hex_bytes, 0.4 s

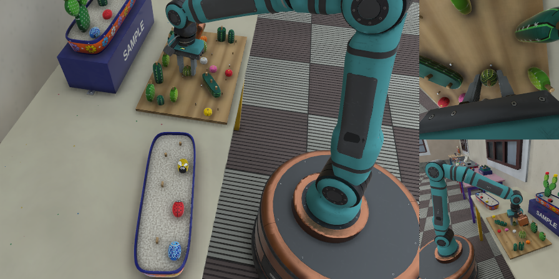R -78 792 945, 1 100 -1, -93 1 37, 35. Camera 1583, 0 78 62, 100 0 0

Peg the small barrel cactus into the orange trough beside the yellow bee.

90878F5C180380483AC68
